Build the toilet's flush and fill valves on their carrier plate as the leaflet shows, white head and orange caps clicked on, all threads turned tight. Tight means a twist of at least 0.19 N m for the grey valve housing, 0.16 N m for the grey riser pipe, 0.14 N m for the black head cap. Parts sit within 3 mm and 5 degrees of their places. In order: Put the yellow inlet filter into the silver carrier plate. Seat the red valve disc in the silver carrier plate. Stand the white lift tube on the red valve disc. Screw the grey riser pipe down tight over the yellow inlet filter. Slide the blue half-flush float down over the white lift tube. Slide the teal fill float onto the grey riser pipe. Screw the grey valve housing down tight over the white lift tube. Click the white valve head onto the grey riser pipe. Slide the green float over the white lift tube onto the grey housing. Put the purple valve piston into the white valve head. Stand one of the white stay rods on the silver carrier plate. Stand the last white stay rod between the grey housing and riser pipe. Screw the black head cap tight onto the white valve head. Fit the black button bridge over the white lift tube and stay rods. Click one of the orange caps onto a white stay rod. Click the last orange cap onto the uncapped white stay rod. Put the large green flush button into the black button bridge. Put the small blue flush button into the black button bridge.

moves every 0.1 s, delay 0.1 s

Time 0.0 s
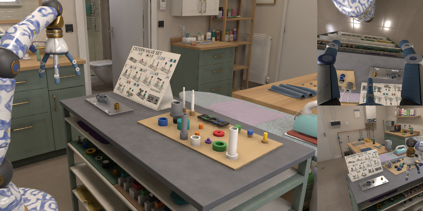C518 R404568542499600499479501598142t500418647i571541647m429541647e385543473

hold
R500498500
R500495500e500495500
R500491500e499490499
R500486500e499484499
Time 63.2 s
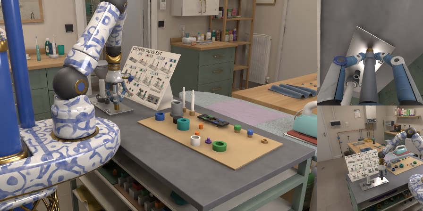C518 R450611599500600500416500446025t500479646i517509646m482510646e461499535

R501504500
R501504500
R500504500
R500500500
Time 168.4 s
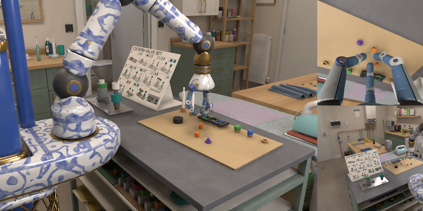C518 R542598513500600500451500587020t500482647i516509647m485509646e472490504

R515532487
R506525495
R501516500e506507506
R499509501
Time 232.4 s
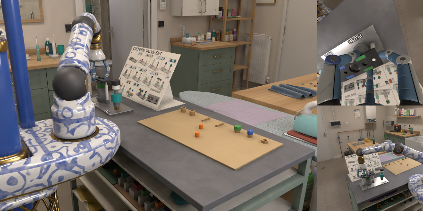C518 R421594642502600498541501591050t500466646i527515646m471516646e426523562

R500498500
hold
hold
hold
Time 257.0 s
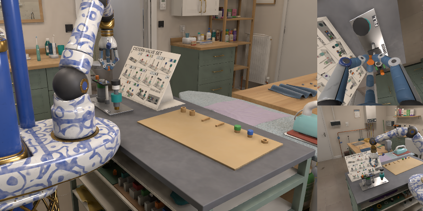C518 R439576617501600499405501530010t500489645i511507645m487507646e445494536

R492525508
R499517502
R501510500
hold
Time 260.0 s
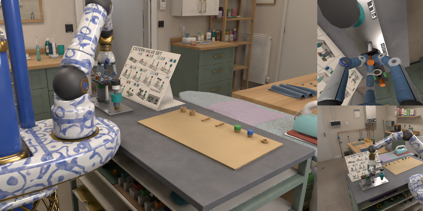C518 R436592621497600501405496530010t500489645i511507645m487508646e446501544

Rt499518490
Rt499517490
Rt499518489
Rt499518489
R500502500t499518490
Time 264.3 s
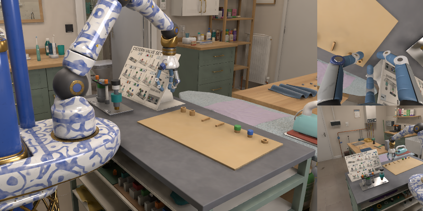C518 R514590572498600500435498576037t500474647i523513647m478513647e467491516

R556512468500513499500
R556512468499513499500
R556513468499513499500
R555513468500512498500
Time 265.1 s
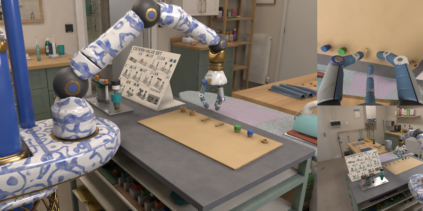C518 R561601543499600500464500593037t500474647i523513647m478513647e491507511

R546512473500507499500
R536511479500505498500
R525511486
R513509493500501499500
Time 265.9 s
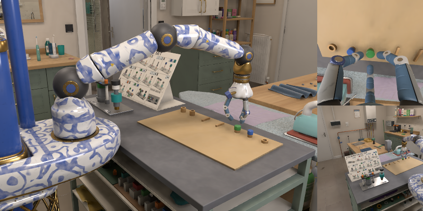C518 R580609531500600500473500596037t500474647i523513647m478513647e505527507

R500501501
R499508501
R499515501
R499517500
R500515500t500503500i497498500m503498500
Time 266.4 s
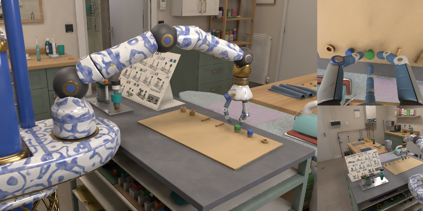C518 R580612531500600500473500596037t500474647i523513647m478513647e505528507

R500511500t500505500i495497500m505497500
R500506500t500505500
R500502500t500505500i495497500m505497500
Rt500505500i495497500m505497500
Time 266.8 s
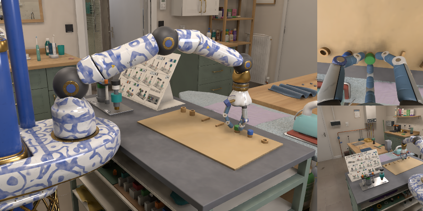C518 R580617531500600500473500596028t500478647i519511647m481511647e506529507

Rt500505500i495497500m501499499
Rt500501499i498499499m503498498
Rt500505497i493496496m509495495
Rt500508496i490494494m513492494
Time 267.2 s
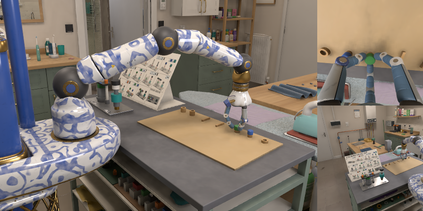C518 R580617531500600500473500596024t500480647i516510647m482510647e506529507

R500498500m512493495
R499489500
R495480503
R479477512
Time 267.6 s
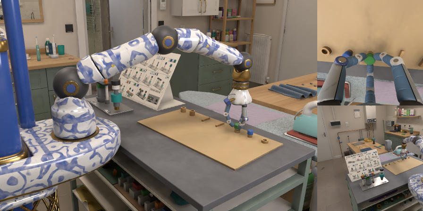C518 R580615531500600500473500596022t500481646i516509646m483510647e505529507

R463479523500499500500
R452483531500498500500
R447486534500497500500t500510496i488494494m513492494
R445488535500497501500t500511495i487493493m514491492e467468515
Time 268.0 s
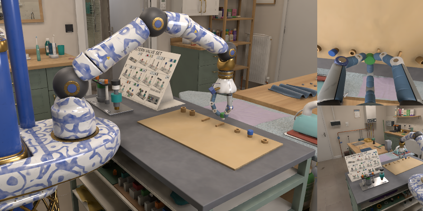C518 R564607542501600500472500596022t500481646i516509646m484510647e497514510

R445489535500497501500
R444489536500496501500
R444489536500496501500
R445489535500496501500
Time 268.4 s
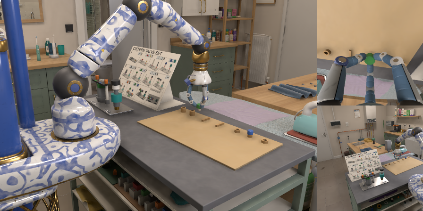C518 R542602557501600500467500594021t500481646i516509646m484510647e483502516

R444490536500496501500
R445489535500496501500
R445489535500496501500
R445489535500496501500t500509496i489495494m512492494
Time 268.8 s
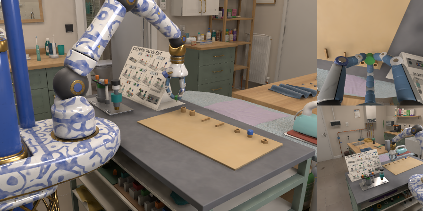C518 R519597573501600500462500592021t500481646i516509646m484510647e471495520

R445490535500496501500t500508497i491496496m510493495
R445489535500496501500
R445489535500496501500
R445489535500496501500
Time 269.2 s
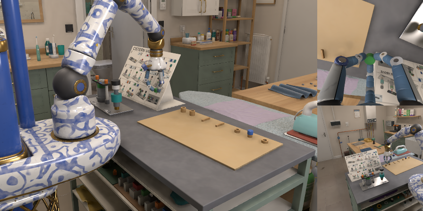C518 R496593588501600500457500590022t500481646i516509646m484510647e461492524

R445489535500496501500
R445489534500496501500
R445489535500496500500
R445490535500496500500
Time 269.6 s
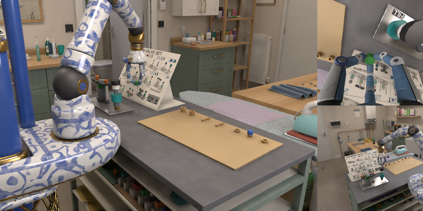C518 R474588604500600500451501587022t500481646i516509646m484510647e454493531

R445490535500496501500
R445489535501496501500t500509496i490495495m510492494
R445489535501497501500
R445490535501497500500t500510496i488494495m511491494
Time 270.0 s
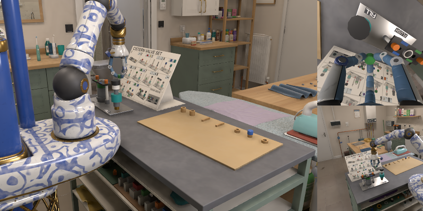C518 R448583622500600499446501584022t500481646i516509646m483509647e445500543

R446491534501497500500t500511495i487494494m513490493
R450496531m514490493
R456501528500499501500
R470508520i488493494
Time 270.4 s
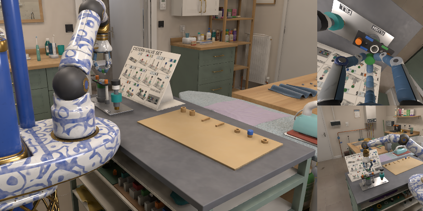C518 R430581634501600499444501583022t500481646i515509646m483509647e437508552

R484513511501499500500
R495512503t500510496i490494495m513492494
R499507501t500508497i492495496m510493495
R501504500
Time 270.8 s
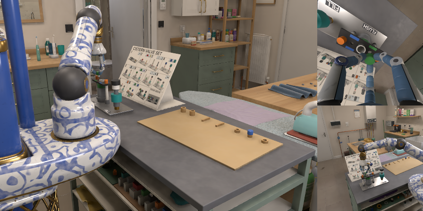C518 R423586638501600500443501582022t500481646i515509646m483509647e433515558

hold
hold
R500499500
hold
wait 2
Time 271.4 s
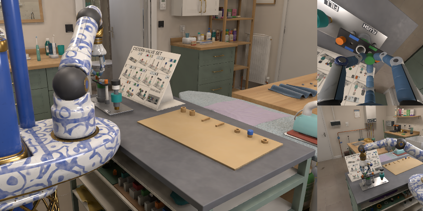C518 R423586639500600500443500582022t500480647i515509646m483509647e433515558

hold
R500501500
R500503500500500499500
R499505500
R499505500499500498500
R499505500
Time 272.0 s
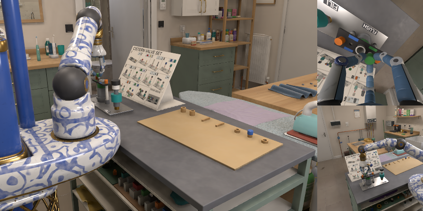C518 R423588639502600500443501582022t500480647i515509646m483509647e433516558

R500505500
R500504499
R500503500
R500504500
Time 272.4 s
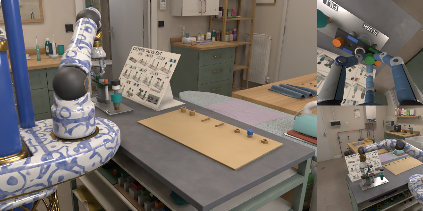C518 R423590638503600499443502582022t500480647i515509646m483509647e432517559

R500505500
hold
R500501499
hold
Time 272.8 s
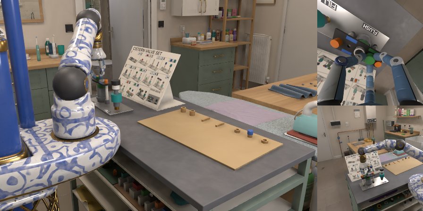C518 R423591639503600499443502582022t500480647i515509646m483509647e432517559

hold
hold
R500500500500501500500t500505498i496497498m506496497
R500500500500502500500t500501500i499500500m501500500
R500500500500502500500t500499500i501500500m499500500
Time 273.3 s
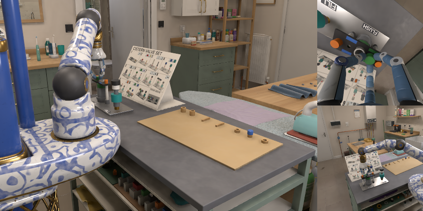C518 R423591638503600499444502583023t500480647i516509646m483509647e432517559

R500500500500502500500t500498500i501501500m499500500
Rt500497500i502501500m498500500
Rt500497500i502501500m498501500
Rt500494500i504502500m495503499
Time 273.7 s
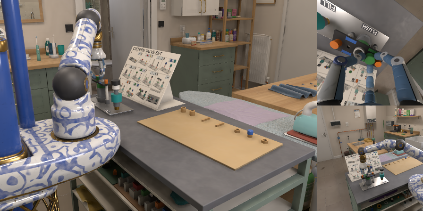C518 R423591639503600499446503584027t500478647i518510647m481510648e432517559

Ri504502500m497502499
Rt500498500
hold
Rt500501500
hold
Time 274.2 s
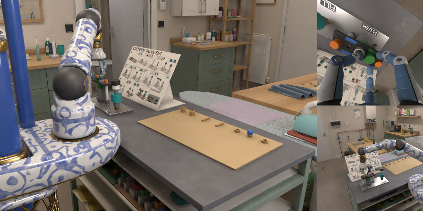C518 R423592639503600499446503584035t500474647i522512647m478512647e432517559

hold
R501489499t500502499i497499499m503499499
R505477497t500505498i493496497m507496497
R516470489t500502499i497498499m503499499
R530471479500501500500t500505499i494496498m506497498
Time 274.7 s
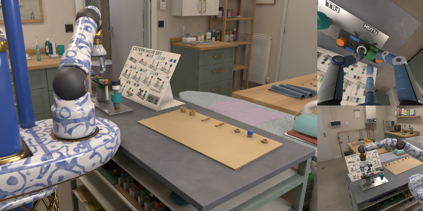C518 R425586638503600499446502584027t500477645i518511645m481510645e432516558

R543482471500503500500t500499502i503502502m497502502
R551494465500504500500
R554504464500505500500t500497501
R555507463499506500500
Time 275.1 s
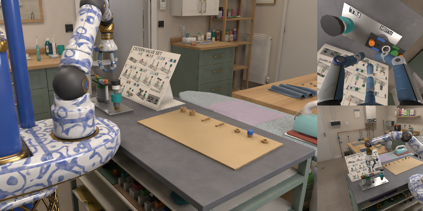C518 R443580625503600500449501586029t500477647i519511647m480511646e440502546

R555509463499507500500
R555509464499507500500
R555509464500507500500
R555509464500507500500e512491480
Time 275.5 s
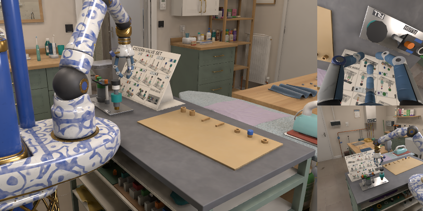C518 R465584608502600500458501591032t500476646i520512647m479512647e448494534

R554509464500508500500
R554509464499508500500
R555509464499508499500
R555510463500509499500
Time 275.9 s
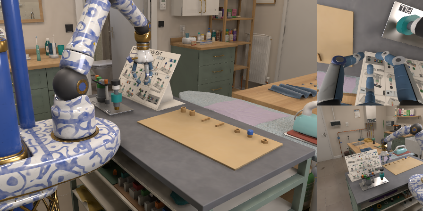C518 R488587592501600500469501595032t500476646i520512647m479512647e454491526

R554509463500509500500
R554509463500508500500
R555509464500508500500
R555509464500509500500
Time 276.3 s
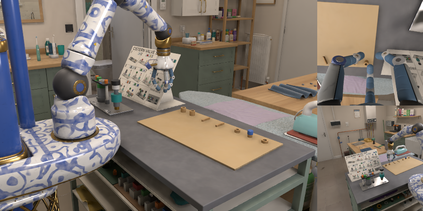C518 R510592576501600500481500598032t500476646i520512647m479512647e461491521

R555509464500509500500
R555510463500509499500
R555510463500509499500
R555509463500508499500
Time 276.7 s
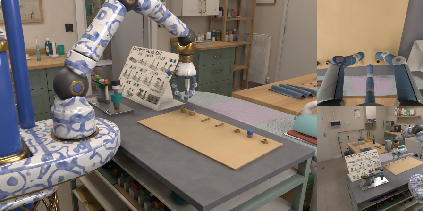C518 R532596560501600500494500600032t500476646i520512647m479512647e472495517

R555509463500508500500
R554509463500507500500
R554509464500507499500
R555509463500507499500
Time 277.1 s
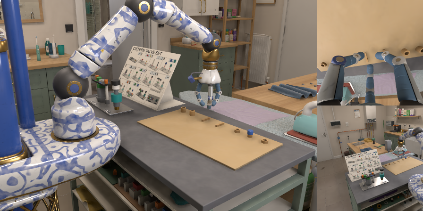C518 R555600544500600500505500600032t500476646i520512647m479512647e485503513

R555509463500506499500
R554510464500505499500
R549510467500505499500
R544510471500504499500
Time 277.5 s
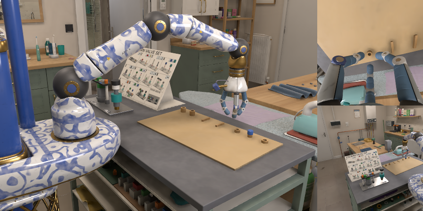C518 R577604528500600500513500599032t500476646i520512647m479512647e499517508

R532510479501503499500
R520510487
R510508495
R504506499
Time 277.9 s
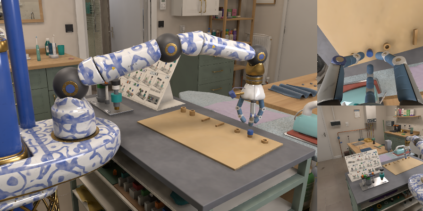C518 R589608519500600501517499599032t500476646i520512647m479512647e509535503

R501504500
hold
hold
hold
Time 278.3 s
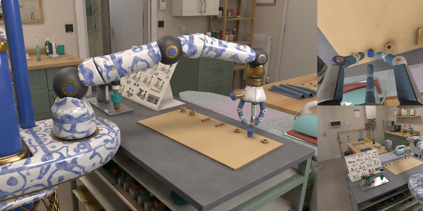C518 R589609519500600501517499599032t500476646i520512647m479512647e509537503

hold
R500508501
R500516502
R500518502
R500515501t500503500i497498500m503498500
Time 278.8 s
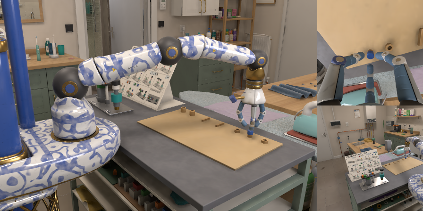C518 R589613520500600501517499599032t500476646i520512647m479512647e510538503

R500510500t500505500i495497500m505497500
R500506500
R500503500t500505500i495497500m505497500
Rt500505500i495497500m505497500
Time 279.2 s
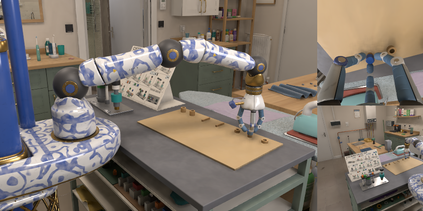C518 R589617520500600501517499599023t500480646i516510647m483510647e510540504

Rt500505500i495497499m501500499
Rt500502499m504498498
Rt500505497i492495495m509495495
Rt500507496i489494494m512493494
